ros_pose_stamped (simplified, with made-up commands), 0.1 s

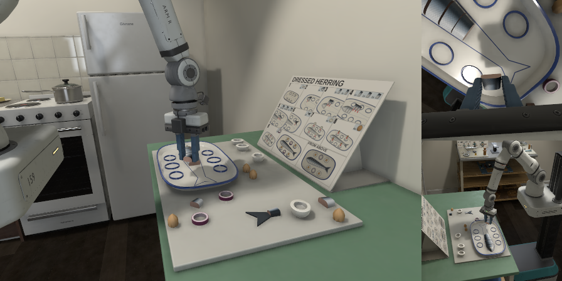R 479 152 82, 1 0 -100, 70 -71 1, 32. Camera 350 -506 327, 27 92 -29, 95 -29 -4
pose: {position: {x: 0.4787, y: 0.1517, z: 0.0822}, orientation: {x: 0.925, y: 0.379, z: 0.002, w: 0.002}}
gripper: {position: 0.0322}

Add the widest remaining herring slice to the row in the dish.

pose: {position: {x: 0.4966, y: 0.1858, z: 0.0747}, orientation: {x: 0.824, y: 0.567, z: 0.003, w: 0.001}}
gripper: {position: 0.0317}
